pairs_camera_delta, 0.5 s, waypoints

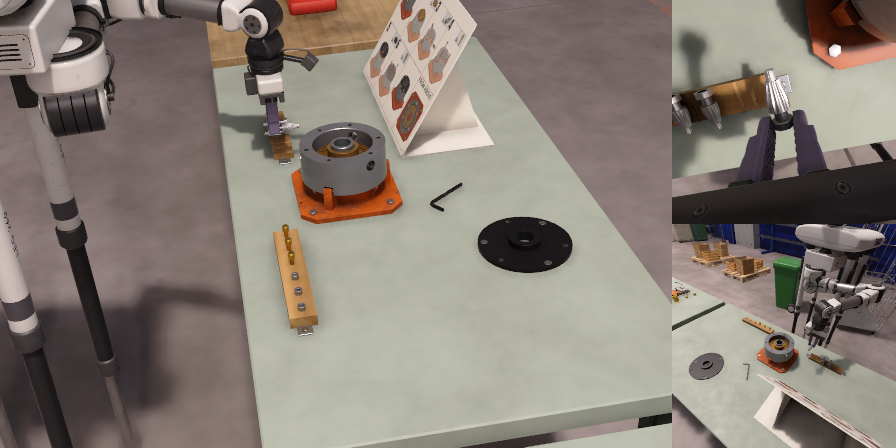R -123 -195 1934, 7 83 55, 16 54 -83, 18. Base. Camera 976, -6 -83 -55

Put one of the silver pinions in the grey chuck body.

position x=+0 y=+54 z=-97 rotation rx=-0.2 ry=+0.0 rz=+0.1 grip=-18 | base forward=+0 left=+0 turn_left=+0.0
